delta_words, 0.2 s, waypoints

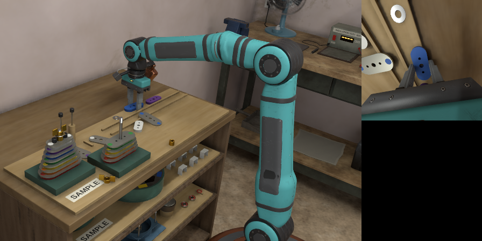R -104 745 1512, 0 100 0, -77 0 63, 35. Camera 772, 5 47 88, 99 -10 0

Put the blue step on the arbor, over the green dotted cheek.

R up 20 near 11 tipaway 0 close 8
